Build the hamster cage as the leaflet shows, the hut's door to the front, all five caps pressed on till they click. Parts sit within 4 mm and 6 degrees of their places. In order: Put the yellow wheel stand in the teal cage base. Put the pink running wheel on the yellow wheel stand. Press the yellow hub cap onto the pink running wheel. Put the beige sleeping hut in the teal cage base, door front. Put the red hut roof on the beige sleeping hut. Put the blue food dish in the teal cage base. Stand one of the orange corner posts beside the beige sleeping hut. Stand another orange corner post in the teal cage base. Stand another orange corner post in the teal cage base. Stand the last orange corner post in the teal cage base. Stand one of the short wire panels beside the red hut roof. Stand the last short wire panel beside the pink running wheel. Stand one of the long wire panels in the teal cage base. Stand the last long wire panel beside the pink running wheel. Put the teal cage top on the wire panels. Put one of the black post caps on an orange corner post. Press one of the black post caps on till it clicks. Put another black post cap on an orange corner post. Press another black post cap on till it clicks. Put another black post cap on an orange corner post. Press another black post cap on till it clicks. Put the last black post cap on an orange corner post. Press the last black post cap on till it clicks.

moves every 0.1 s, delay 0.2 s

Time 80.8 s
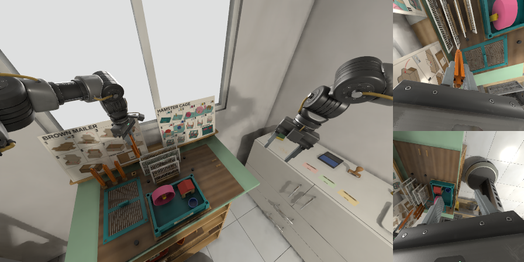C539 R575597335469595498572522434070e638528291 L423616369501600505488505401018e396533311

L564506493502522501500
L563510492502522501500
L561515493502522501500
L558520493502522501500
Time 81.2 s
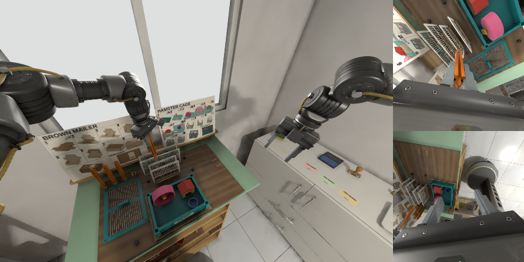C539 R575597335469595498572522434070e638528291 L447617366501600507459507409018e407531315

L555527494502522501500
L554532494502522501500
L550538494502522501500
L547540494503521501500
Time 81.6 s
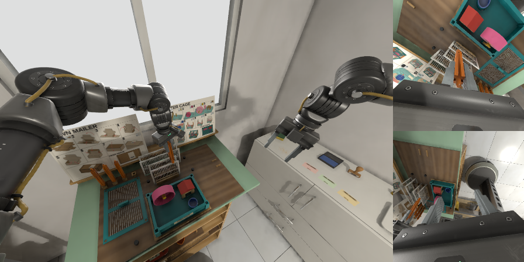C539 R575597335469595498572522434070e638528291 L469625364502600509434508425018e422535320

L540539495503519501500e536523504
L532534496502516501500e532520502
L522525497501511501500e523514500
L514516498501507500500
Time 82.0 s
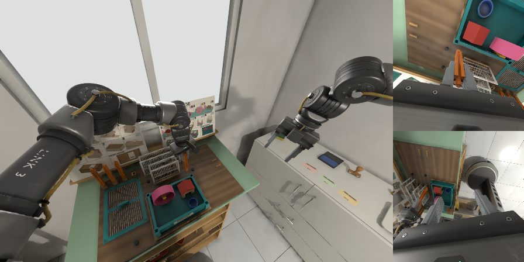C539 R575597335469595498572522434070e638528291 L486640362503599511416508446018e437544322

L507507499
hold
hold
hold
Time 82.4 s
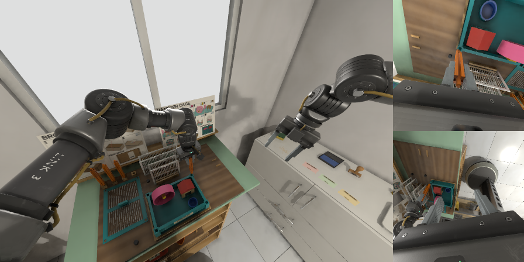C539 R575596335469595498572522434070e638527290 L492645361504599512412509453018e444548322

hold
L500506499
L500512499
L500512498500501500500
L500507499
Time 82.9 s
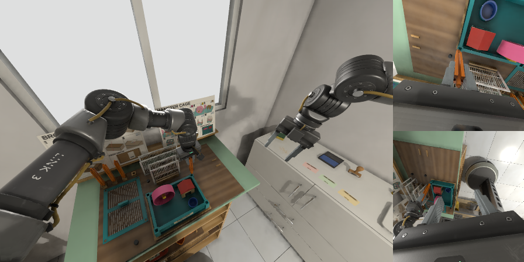C539 R575596335469595498572522434070e638527291 L492646361504599512412509453018e444548323

L499502497
L498501494
L497502493
L497502494499500501500
